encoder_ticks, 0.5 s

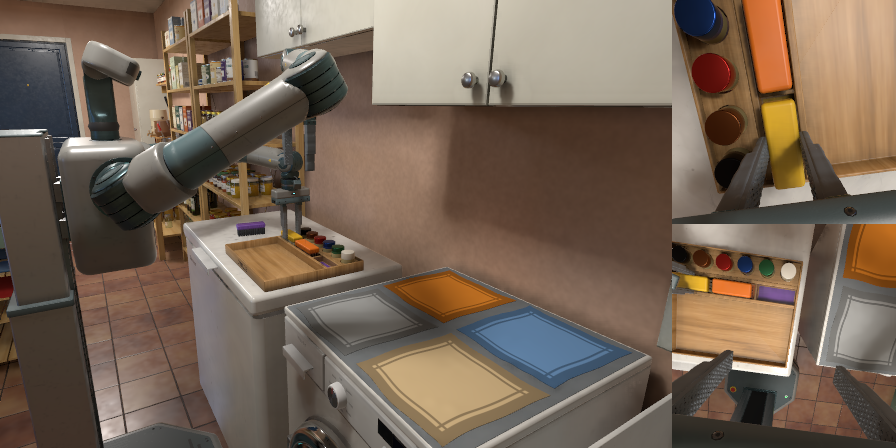R joints 123 28 -91 101 -58 98 -104, 513 -95 347, 0 0 -100, 0 -100 0, 128. L joints 94 38 -98 101 -88 84 -26, 613 192 54, 0 0 -100, -100 -1 0, 39. Torso joints 662. Base. Camera 11 -1176 505, 48 84 -27, 87 -50 0
3450,2363,1016,3202,1386,3166,864,128,3119,2476,935,3200,1046,3006,1748,39,662,0,0,2048

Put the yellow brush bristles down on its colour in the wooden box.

3450,2363,1016,3202,1386,3166,864,128,3116,2475,935,3197,1046,3005,1746,37,662,0,0,2048
